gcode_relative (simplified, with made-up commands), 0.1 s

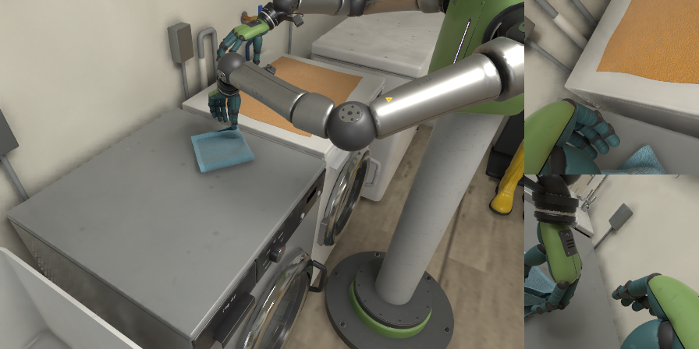R 643 -124 187, 28 18 -94, 73 60 33, 96, tips 15 -12 123, 21 106 124, 4 106 125, -13 107 122, -28 102 103. L 653 11 73, -2 6 -100, -42 91 6, 36, tips 15 -21 124, 21 -72 126, 4 -73 125, -12 -73 122, -28 -75 109. Camera 485 904 634, 6 -76 -65, -100 -9 1

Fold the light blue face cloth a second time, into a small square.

T2 G91 G1 X-3.3 Y-0.8 Z-7.4 A-0.6 B-0.2 C0.0 S36.9
